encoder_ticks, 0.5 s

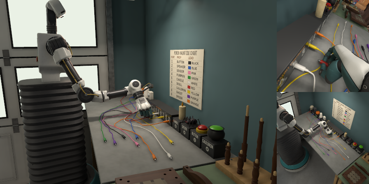R joints 21 15 77 -22 -85 100, 501 -449 12, 26 0 -96, -14 -99 -3, 0, tips 17 40 105, 18 61 107, 6 45 63, -10 43 56, -22 42 51. Torso joints 327. Base. Camera -75 -1548 419, 41 89 -19, 91 -42 -2
2288,2217,2929,1794,1075,3181,0,17,40,105,18,61,107,6,45,63,-10,43,56,-22,42,51,327,0,0,2048

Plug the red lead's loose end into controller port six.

2304,2218,2900,1795,1110,3174,0,19,50,99,20,51,102,6,44,63,-11,43,56,-22,42,51,327,0,0,2048
